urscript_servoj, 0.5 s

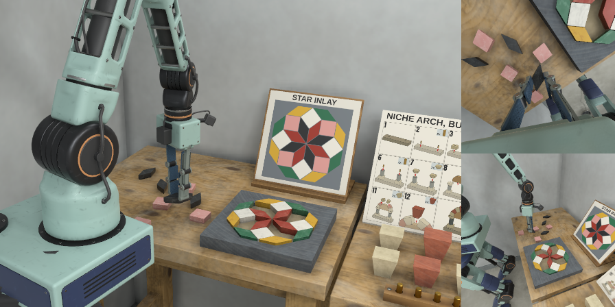R joints 4 20 17 129 -9 32 34, 385 70 91, -1 1 -100, -24 -97 -1, 28. Torso joints 329. Base. Camera -520 -667 652, 78 51 -37, 55 -83 2
servoj([0.0721, 0.3516, 0.2892, 2.2565, -0.1657, 0.5583, 0.5876])
rq_move(203)
set_torso([0.329])
set_base([0.000, 0.000, 0.0000])

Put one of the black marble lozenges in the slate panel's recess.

servoj([0.2909, 0.4281, 0.1981, 2.1198, -0.1426, 0.6144, 0.4563])
rq_move(210)
set_torso([0.328])
